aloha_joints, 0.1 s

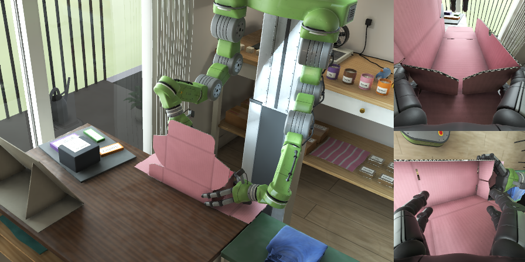R joints -5 -9 65 60 88 -146 -17, 499 -49 1018, -1 45 -89, -3 89 45, 112, tips 18 -64 147, 18 64 147, -18 64 147, -18 -64 147. L joints 17 -5 59 18 106 -119 18, 491 88 910, 3 -93 -35, -100 -4 0, 126, tips 18 83 137, 18 -86 139, -18 -79 141, -18 83 140. Torso joints 783. Base. Camera 1646 827 1968, -69 -51 -51, -62 79 5
[0.300, -0.086, 1.021, 0.314, 1.849, -2.084, 0.307, 1.00, 0.018, 0.083, 0.137, 0.018, -0.086, 0.139, -0.018, -0.079, 0.141, -0.018, 0.083, 0.140, -0.082, -0.162, 1.142, 1.051, 1.530, -2.550, -0.291, 0.89, 0.018, -0.064, 0.147, 0.018, 0.064, 0.147, -0.018, 0.064, 0.147, -0.018, -0.064, 0.147, 0.783, 0.000, 0.000, 0.000]

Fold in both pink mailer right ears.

[0.287, -0.022, 0.978, 0.287, 1.841, -2.102, 0.304, 1.00, 0.018, 0.073, 0.142, 0.018, -0.061, 0.149, -0.018, -0.041, 0.149, -0.018, 0.038, 0.150, 0.061, -0.197, 1.249, 0.936, 1.663, -2.609, -0.208, 1.00, 0.018, -0.080, 0.143, 0.018, 0.082, 0.142, -0.018, 0.082, 0.142, -0.018, -0.082, 0.142, 0.783, 0.000, 0.000, 0.000]
